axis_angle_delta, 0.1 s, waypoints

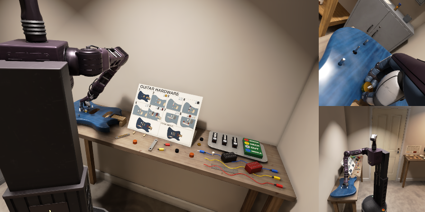R 468 -50 66, -1 1 -100, 42 91 0, 13, tips 11 25 104, 19 51 104, 6 50 105, -8 33 50, -18 33 46. Base. Camera -672 -279 657, 87 -21 -44, -20 -98 7

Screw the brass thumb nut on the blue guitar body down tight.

position: 0.1 0.2 0.1; rotation: 0.00 -0.01 -1.00 18.7; gripper: 0.0; thumb: 0.4 1.4 -0.3; index: -0.1 -0.3 -0.1; middle: 0.0 -0.5 -0.2; ring: 0.0 0.0 -0.1; little: 0.0 0.0 -0.1
base: 0.0 0.1 0.0
